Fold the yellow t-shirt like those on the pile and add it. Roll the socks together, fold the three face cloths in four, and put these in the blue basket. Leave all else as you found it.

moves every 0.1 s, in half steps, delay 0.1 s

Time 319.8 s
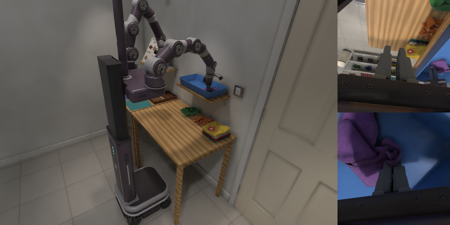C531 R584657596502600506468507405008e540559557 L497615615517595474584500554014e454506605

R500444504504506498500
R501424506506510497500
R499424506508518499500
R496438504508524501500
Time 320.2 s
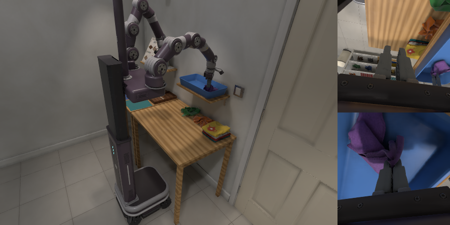C531 R585644598505599510462511408007e537551555 L497615615517595474584500554014e454506605

R496450504506526501500
R496456502506528501500
R496460502508530501500
R496462502508530501500
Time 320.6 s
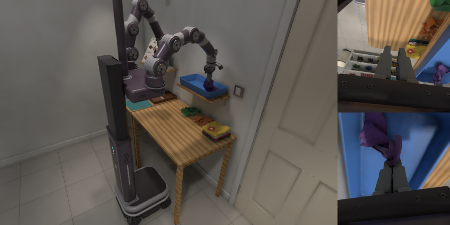C531 R584634599507599514444515419007e534543553 L497615615517595474584500554014e454506605

R494464503508528501500
R494468501508528501500
R494470501508528499500
R494470501508530499500
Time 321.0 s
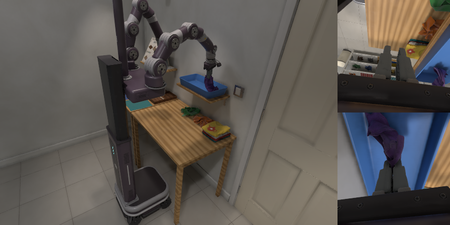C531 R583627600510598518427520434007e532537550 L497615615517595474584500554014e454506605

R494468503508530501500
R494470503508528503500
R494470501509528505500
R492470501509528505500
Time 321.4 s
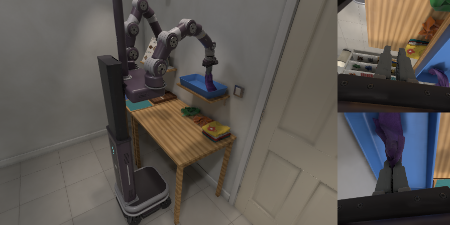C531 R583620601513597522415522453007e528532548 L497615615517595474584500554014e454506605

R490470499509528505500
R490470499511528505500
R488472499511526507500
R488474499511526507500
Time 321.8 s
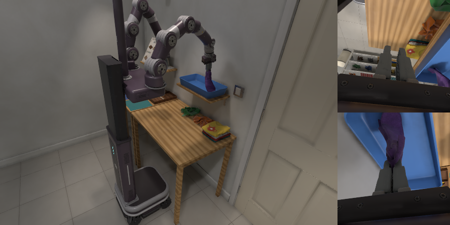C531 R581614601515595526406522474007e525528546 L497615615517595474584500554014e454506605

R490474499511528505500
R490474499509528505500
R488474497509528507500
R488472497511528505500
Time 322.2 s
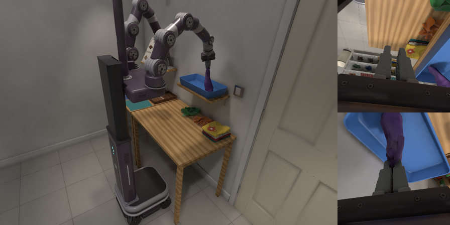C531 R579609601517594529402519496007e522524544 L497615615517595474584500554014e454506605

R488474497511528505500
R488474497511528505500
R490476497509528505500
R490478497509526505500
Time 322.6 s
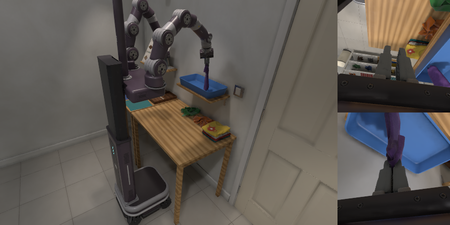C531 R576604601520592533403515518007e518520541 L497615615517595474584500554014e454506605

R494486497506516503500
hold
hold
hold
